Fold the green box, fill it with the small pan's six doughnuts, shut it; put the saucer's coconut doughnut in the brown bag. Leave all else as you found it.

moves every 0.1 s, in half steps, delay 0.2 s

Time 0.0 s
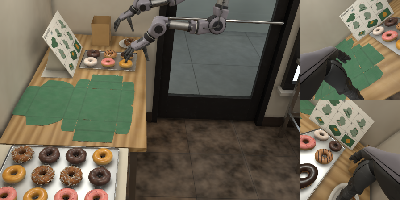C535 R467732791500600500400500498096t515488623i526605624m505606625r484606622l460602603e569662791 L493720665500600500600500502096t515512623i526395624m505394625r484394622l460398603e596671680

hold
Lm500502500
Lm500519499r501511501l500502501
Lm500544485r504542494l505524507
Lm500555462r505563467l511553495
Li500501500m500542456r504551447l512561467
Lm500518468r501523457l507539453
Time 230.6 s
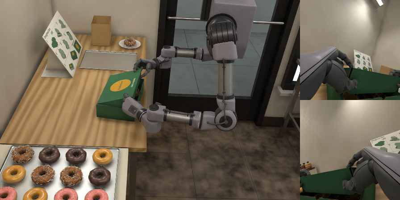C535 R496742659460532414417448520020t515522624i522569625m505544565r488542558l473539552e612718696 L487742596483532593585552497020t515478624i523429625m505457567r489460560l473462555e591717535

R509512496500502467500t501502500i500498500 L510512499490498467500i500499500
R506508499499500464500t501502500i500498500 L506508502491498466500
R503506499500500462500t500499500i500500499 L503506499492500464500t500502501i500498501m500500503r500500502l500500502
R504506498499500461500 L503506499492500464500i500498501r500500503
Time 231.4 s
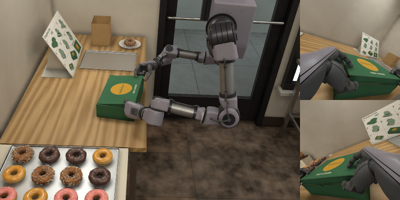C535 R500747659479546414402494520023t516520623i523572625m505544567r488541559l473539554e613720683 L491747595502546589600506494026t515482625i523425626m505457571r489460564l473462558e595719544

R504506500498500463500t500499500 L504508498492500464500i500499500r500500501
R504506500499500464500t500498500i500501500 L503508499492500464500t500502500i500498500
R503506499500500467500 L503506499493500467500t500502500i500498500
R500504500500500478500t500497500i500503500m500499503r500499503l500499502 L503504499494500480500
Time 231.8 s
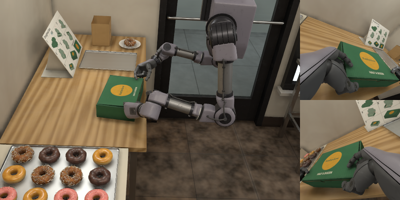C535 R501749659492549413405521521025t515519624i523573625m505544567r488541559l473539554e608721680 L493749595515549586598479495029t515484624i523423626m505457574r489460565l473462559e591721548

Ri500503501m500499505r500499505l500499504
Rt500498501i500503501m500500502
Rm500500503
R501496498m500500503l500500501 L500496500
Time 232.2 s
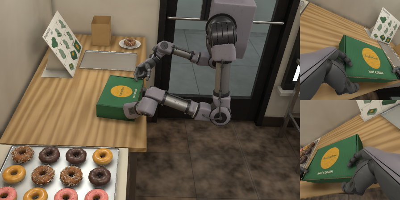C535 R501749659498549413408534521029t515516624i523576625m505543570r489540563l473538557e606722679 L493749595521550584594467496031t515485624i523421626m505457574r489460566l473462559e589721549

R501466498i500502500m500500504 L502468501
R500438504503500499500 L500438500499504502500i500501500
R507448538512504496500r500500501l500500501 L500446488496518514500
R515474573523510493500t500499500 L501468477490532527500
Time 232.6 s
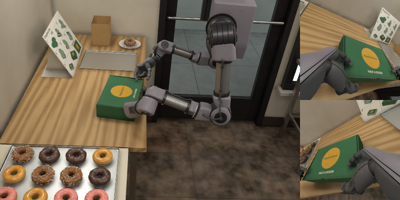C535 R502744659498549413408533521030t515515625i523578626m505543574r489540564l473538558e605722680 L493745595521550584594467496031t515486624i523421626m505457574r489460566l473462559e588721548

R522490592530514490500r500500501 L505482470487542535500
R522494599533516490500r500500501 L504486467486546536500t500499500
R521496601534516491500 L504486464485546538500
R523498602534516491500 L505486465487546539500
